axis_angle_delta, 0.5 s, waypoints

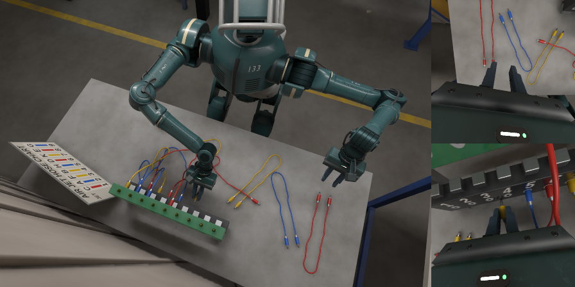R 560 0 876, 61 -1 -79, 0 -100 1, 13. L 373 429 1039, 34 -5 -94, -18 -98 -1, 28. Base. Camera 742 191 1935, -36 -18 -91, -37 93 -3

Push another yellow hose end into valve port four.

right position: 0.1 -1.7 -1.4; rotation: 0.47 0.45 -0.76 0.2; gripper: 0.0
left position: 0.0 0.0 0.0
base: 0.0 0.0 0.0
